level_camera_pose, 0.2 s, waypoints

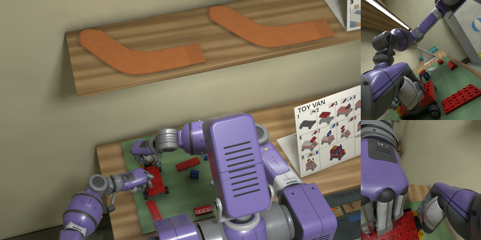R -142 1504 904, 0 100 0, -92 0 40, 0, tips 21 44 81, 17 48 125, 6 43 74, -10 40 67. L -111 1507 805, 42 88 21, -79 47 -39, 0, tips 21 -44 80, 17 -48 125, 6 -44 74, -10 -40 66. Base. Camera 2361, 0 81 59, 100 0 0
R464876476500600500408500540000t500500500i500500500m500500500r500500500 L472877451542588521421547461000t500500500i500500500m500500500r500500500 B500500500

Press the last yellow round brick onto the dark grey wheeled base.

R464871476 L473877451542588521421547461000t500499500i500501499
